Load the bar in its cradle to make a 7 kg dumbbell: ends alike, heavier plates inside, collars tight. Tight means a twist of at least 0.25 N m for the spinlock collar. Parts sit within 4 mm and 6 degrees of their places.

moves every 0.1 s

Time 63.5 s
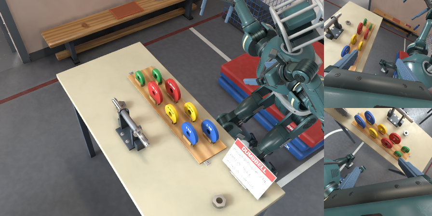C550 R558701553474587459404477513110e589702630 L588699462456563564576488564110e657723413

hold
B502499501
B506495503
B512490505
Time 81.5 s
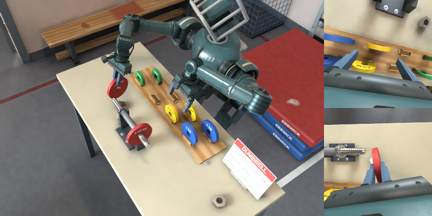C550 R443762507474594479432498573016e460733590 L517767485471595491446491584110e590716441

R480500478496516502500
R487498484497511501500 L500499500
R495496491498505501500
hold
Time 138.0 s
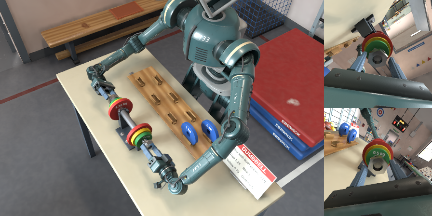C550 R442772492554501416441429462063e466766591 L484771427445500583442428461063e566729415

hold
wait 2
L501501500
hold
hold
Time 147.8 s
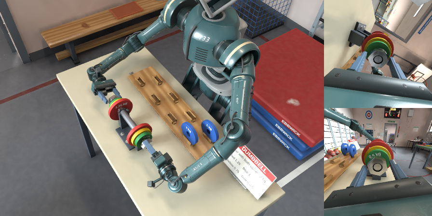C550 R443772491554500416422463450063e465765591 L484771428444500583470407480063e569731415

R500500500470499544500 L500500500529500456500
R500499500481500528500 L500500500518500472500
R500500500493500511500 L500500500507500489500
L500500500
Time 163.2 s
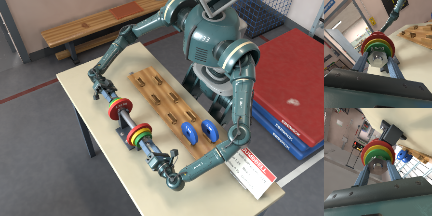C550 R445772488554500416560570539048e456753595 L482771431445500583558571538056e573741418

R500501500486500520500 L499501499513499481508
R500501500479500531500 L499500500520500471500
R500500500474500538500 L500500500524500464500
R500500500471500542500 L499500500526500460500
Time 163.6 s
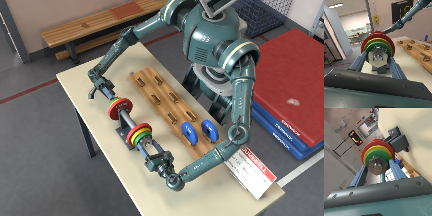C550 R445772488554500416525596516063e458756594 L482771431445500583579532552064e573739417

R500501500472500543500 L500500499527499459500e497490496
R500500500471500543500 L500500500527499459500
R500500500471500543500 L500500500527500460500
R500501500471500543500 L500501500527500460500
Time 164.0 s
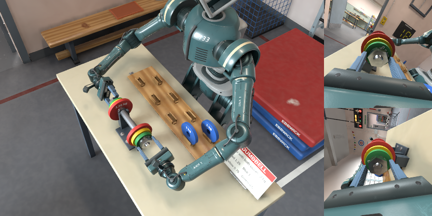C550 R445772488554500416463590476063e460760593 L482771431444501583577463552064e571736416

R500500500472500543500 L500501499525500462500
R500500500472500542500 L500500500516500476500
R500500500473500540500 L500500500506500491500
R500500500483500525500
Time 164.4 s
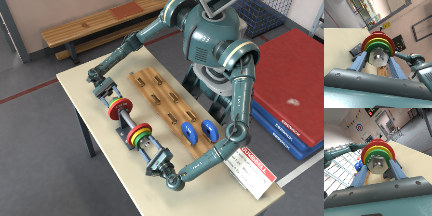C550 R444772488554501416422537450063e463763591 L482771431444501583556427538064e571735416

R500500500494500510500 L500500500
hold
hold
R500499500502500496476 L500499500499500501475
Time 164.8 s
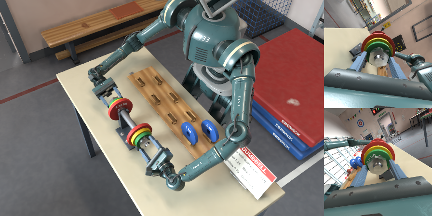C550 R444772488554501416419528448063e463764591 L482771431444501583556427539064e571735416

R500499500504500493500 L500499500498500503500
R500500499508500488500e496495501 L500499500497500505500
R500500499512500483500 L500500500496500506500
R500499499516500475500 L500500500495500508500
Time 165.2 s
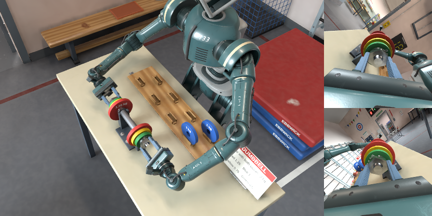C550 R445772488554501416425546452048e462762592 L482771431445501583561432541048e571735416

R500499499520500469500 L500500500493500510500
R499499499522501467500 L500500500492500512500
R499499499522501468500 L500500500491500514500
R499499499517501475500 L500500500491500513500
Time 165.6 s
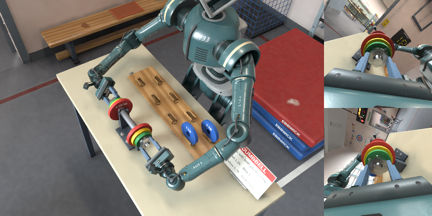C550 R445772488554500416457586472048e460760593 L482771431444501583571449548048e572736416

R499499499511501484500 L500500500492500511500
R499499499507501490500 L500500500493500510500e500498499
R499499499506501491500 L500500500493500510500
R499499499507501491500 L500500500493500510500
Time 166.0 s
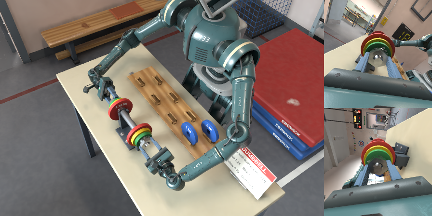C550 R445772488554500416475595484048e459759593 L482771431444501583578466553048e572736416

R499499499507501490500 L500500500493500510500
R499500499507501491500 L500500500494500510500
R499500499507501491500 L500500500494500510500
R499500499507501490500 L500500500493500510500
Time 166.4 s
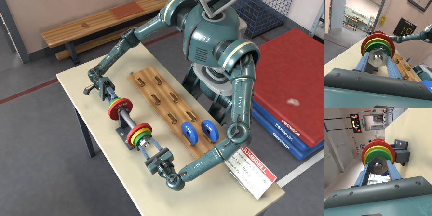C550 R445772488554500416488599493048e459758594 L482771431444501583582483555048e572737416

R499500499507501490500 L500500500494500509500
R500500500500500500500 L500500500500500500500
hold
hold
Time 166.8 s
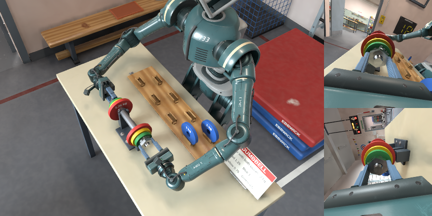C550 R445772488554500416491599495048e459758594 L482771431444501583582487555048e572737417

hold
hold
R500500500500500500500
R501500500501500498500 L500500500499500502500
R501500500503500496500 L500500500497500504500
R500500500503500495500 L500500500497500505500
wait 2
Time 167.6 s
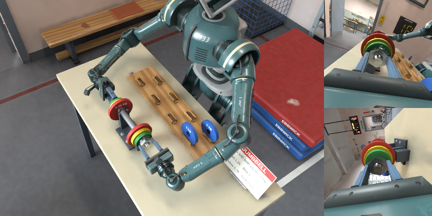C550 R445772488554500416492600495048e459758594 L482771431444501583582488555048e572738417

R500500500503500496522 L500500500497500504522
hold
hold
hold
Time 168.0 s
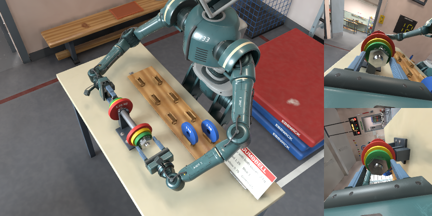C550 R445772488554500416495600497069e459758594 L482771431444501583583491555070e572738417

hold
L500500500500500500500
R500500501 L501500499
R496500507 L505500493
R491500514 L509500486
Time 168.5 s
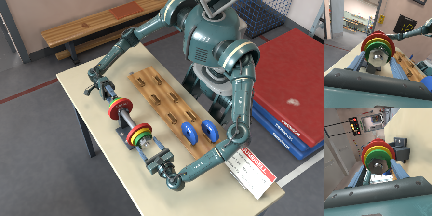C550 R444772489554500416495600498070e459757594 L483771430444501583583491555070e572738417

R486498521 L514498480
R484494525 L516494476
R485483523 L515483477
R488472518 L512471482
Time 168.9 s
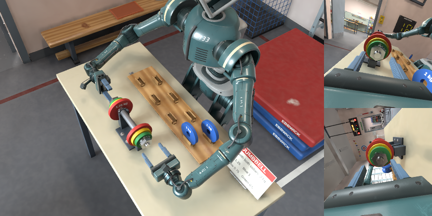C550 R438769499554501416495600498070e458755600 L489768421444501583583491556070e574736416

R492465512 L509464488
R495464508 L506464492e512481494
R497470505 L503471495
R498479504 L502479496
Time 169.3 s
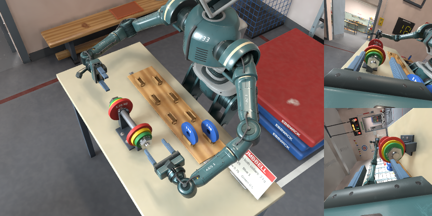C550 R435756502554501416495600498070e455749605 L492755417444501583583492556070e579729413

R499490502 L501490498
hold
R500500499
hold
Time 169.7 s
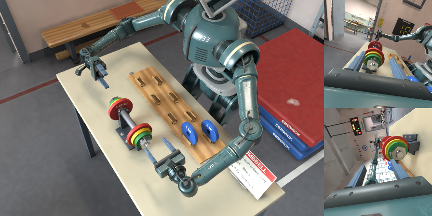C550 R435752503554500416495600498070e455748605 L492751416444501583583491556070e580728413

R500500500
hold
hold
hold
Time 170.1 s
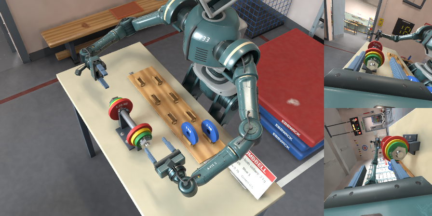C550 R435752503554500416495600497070e455748605 L492751416444501583583491555070e580728413

hold
